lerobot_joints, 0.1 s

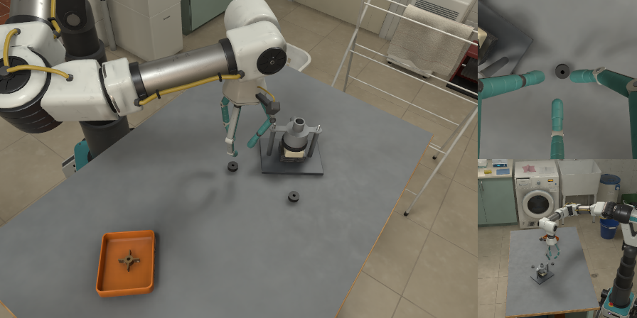R joints -39 63 47 107 -109 100 9, 296 -545 89, 0 0 -100, -98 22 0, 36, tips 0 -24 200, 21 12 199, -21 12 199. Torso joints 428. Base. Camera 63 -1062 706, 27 59 -76, 94 -34 7
{"j1.pos": -38.6, "j2.pos": 62.7, "j3.pos": 46.6, "j4.pos": 107.2, "j5.pos": -109.1, "j6.pos": 99.8, "j7.pos": 9.2, "grip.pos": 20, "thumb_x.pos": 0.0, "thumb_y.pos": -24.4, "thumb_z.pos": 199.5, "index_x.pos": 21.3, "index_y.pos": 12.2, "index_z.pos": 199.5, "middle_x.pos": -20.7, "middle_y.pos": 12.0, "middle_z.pos": 199.3, "t1.pos": 428.3, "forward.pos": 0.0, "left.pos": 0.0, "turn_left.pos": 0.0}

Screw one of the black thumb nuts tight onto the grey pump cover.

{"j1.pos": -43.3, "j2.pos": 61.8, "j3.pos": 45.5, "j4.pos": 107.1, "j5.pos": -109.9, "j6.pos": 94.0, "j7.pos": -20.7, "grip.pos": 20, "thumb_x.pos": 0.0, "thumb_y.pos": -23.7, "thumb_z.pos": 199.5, "index_x.pos": 21.5, "index_y.pos": 12.1, "index_z.pos": 199.5, "middle_x.pos": -20.9, "middle_y.pos": 12.2, "middle_z.pos": 199.3, "t1.pos": 428.3, "forward.pos": 0.0, "left.pos": -0.1, "turn_left.pos": 0.0}
